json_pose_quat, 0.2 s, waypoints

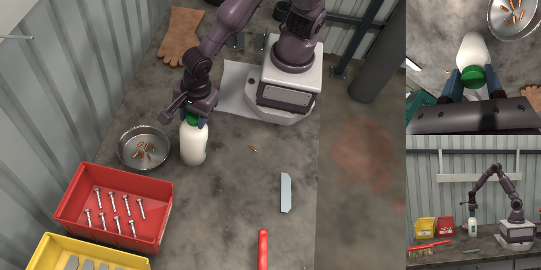R 222 297 190, 0 1 -100, 96 -27 0, 40. Camera 116 777 839, 9 -55 -83, -97 -23 5
{"arm": {"position": [0.222, 0.297, 0.190], "rotation": [0.002, -0.795, -0.606, -0.004], "gripper": 0.040}}

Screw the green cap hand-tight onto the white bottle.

{"arm": {"position": [0.220, 0.295, 0.178], "rotation": [0.000, -0.803, -0.595, -0.001], "gripper": 0.030}}
